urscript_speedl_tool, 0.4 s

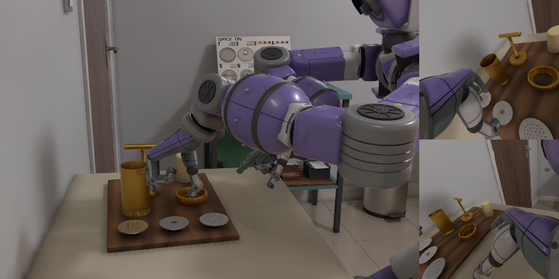R 103 370 1010, -65 63 -43, -56 -1 83, 64, tips 15 -7 124, 15 100 125, 6 44 74, -10 40 67. L -71 347 860, 0 100 0, 94 0 -35, 41, tips 14 -9 117, 15 -85 118, 6 -44 74, -10 -40 67. Camera 438, 0 27 96, 100 0 0

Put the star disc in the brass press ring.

speedl(in_tool([0.000, 0.000, 0.000, 0.00, 0.00, 0.00]), a=5) # right
rq_move(86) # right
set_thumb([0.000, 0.000, 0.000]) # right
set_index([0.000, 0.000, 0.000]) # right
set_middle([0.000, 0.000, 0.000]) # right
set_ring([0.000, 0.000, 0.000]) # right
speedl(in_tool([0.000, 0.000, 0.039, 0.00, 0.00, 0.00]), a=5) # left
rq_move(146) # left
set_thumb([0.000, 0.000, 0.000]) # left
set_index([0.000, 0.000, 0.000]) # left
set_middle([0.000, 0.000, 0.000]) # left
set_ring([0.000, 0.000, 0.000]) # left
